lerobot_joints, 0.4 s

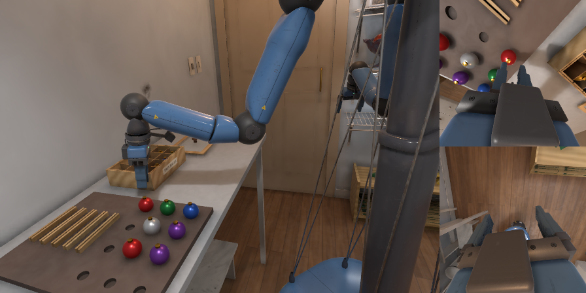R joints 33 -4 117 0 -93 0, 412 -432 80, 29 -19 -94, -54 -84 0, 94. L joints 70 19 96 0 -108 0, 249 665 110, 4 10 -99, 94 -34 1, 26. Torso joints 781. Base. Camera -489 751 477, 84 -40 -37, -46 -88 -9
{"right_j1.pos": 33.1, "right_j2.pos": -3.8, "right_j3.pos": 116.7, "right_j4.pos": 0.1, "right_j5.pos": -92.9, "right_j6.pos": -0.3, "right_grip.pos": 100, "left_j1.pos": 69.6, "left_j2.pos": 18.7, "left_j3.pos": 96.0, "left_j4.pos": 0.4, "left_j5.pos": -108.4, "left_j6.pos": 0.5, "left_grip.pos": 28, "t1.pos": 781.1, "forward.pos": 0.0, "left.pos": 0.0, "turn_left.pos": 0.0}

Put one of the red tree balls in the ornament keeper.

{"right_j1.pos": 33.1, "right_j2.pos": -3.8, "right_j3.pos": 116.7, "right_j4.pos": 0.1, "right_j5.pos": -92.9, "right_j6.pos": -0.3, "right_grip.pos": 100, "left_j1.pos": 81.3, "left_j2.pos": 21.1, "left_j3.pos": 92.1, "left_j4.pos": 0.2, "left_j5.pos": -107.3, "left_j6.pos": -0.4, "left_grip.pos": 28, "t1.pos": 781.1, "forward.pos": 0.1, "left.pos": -0.1, "turn_left.pos": 0.0}
